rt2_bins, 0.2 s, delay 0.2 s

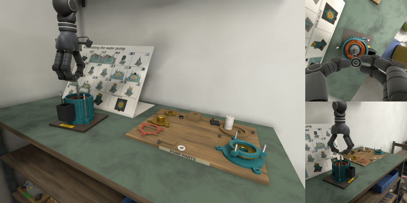R 669 -53 185, -1 0 -100, -99 -16 1, 21, tips 0 -24 158, 15 19 160, -15 20 160. Base. Camera 142 -498 303, 93 20 -30, 22 -97 4

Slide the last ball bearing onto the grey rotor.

0 128 128 128 128 128 128 245 128 128 128 128 128 128 128 128 128 128 128 128
